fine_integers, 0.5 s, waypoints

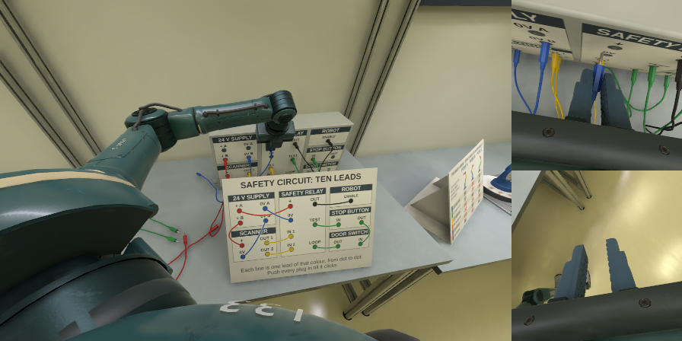R 337 -417 361, 42 0 -91, 1 -100 1, 22. L 572 328 232, 37 34 -87, 68 -74 0, 11. Base. Head 36 40. Camera 98 50 585, 62 45 -64, 59 -81 0
33693,-41698,36081,30633,168,6787,2230,57204,32849,23194,-26693,-10438,-7193,1063,0,0,0,6261,6990

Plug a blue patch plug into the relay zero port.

33676,-41685,36090,30637,170,6790,2293,58449,31345,16854,-26418,-10931,-7104,0,-4,3,-3,6257,6990
